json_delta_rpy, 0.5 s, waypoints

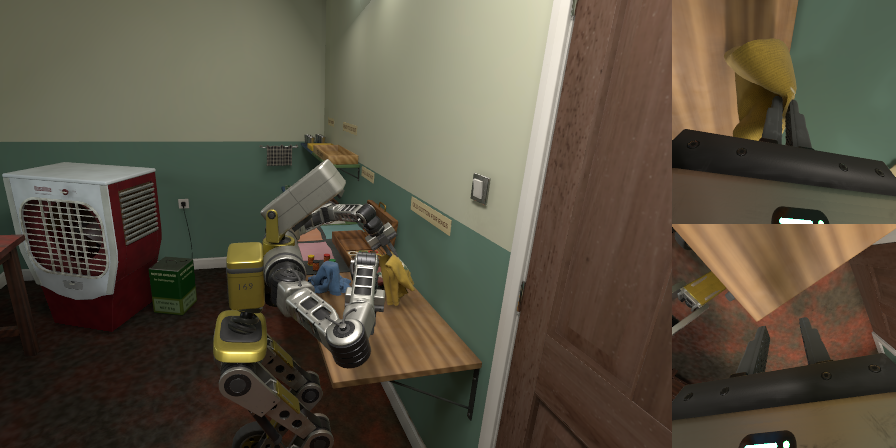R 268 -242 912, 1 0 -100, 94 -33 1, 38. L 491 154 970, 57 -3 -82, 82 -5 57, 6. Base. Camera -30 -1246 1570, 19 93 -31, 98 -19 3

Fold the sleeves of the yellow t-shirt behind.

{"right": {"position": {"x": 0.0, "y": -0.2, "z": 0.3}}, "left": {"position": {"x": 2.7, "y": 6.3, "z": 0.9}, "rotation": {"roll": -0.4, "pitch": -0.5, "yaw": 4.2}, "grip": 0.05}, "base": {"forward": -0.1, "left": 0.0, "turn_left": 0.0}}
